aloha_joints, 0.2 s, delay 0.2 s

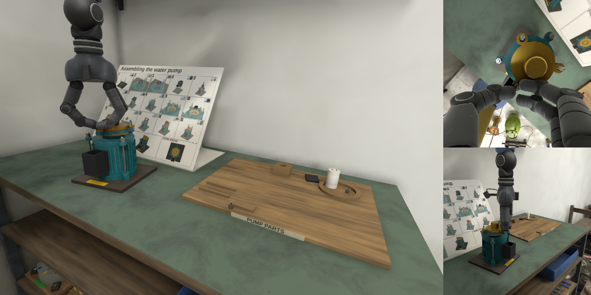R joints 94 25 -118 115 -65 -7 -122, 623 -64 163, 0 0 -100, 47 -88 0, 2, tips 0 -14 159, 15 13 160, -15 9 160. Torso joints 901. Base. Camera 141 -498 303, 93 20 -30, 22 -97 4
[1.644, 0.444, -2.052, 2.000, -1.134, -0.124, -2.121, 0.01, 0.000, -0.014, 0.159, 0.015, 0.013, 0.160, -0.015, 0.009, 0.160, 0.901, 0.000, 0.000, 0.000]

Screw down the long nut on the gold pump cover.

[1.597, 0.456, -1.989, 1.995, -1.185, -0.144, -1.413, 0.00, 0.000, -0.006, 0.154, 0.015, 0.006, 0.157, -0.015, 0.006, 0.157, 0.901, 0.000, 0.000, 0.000]
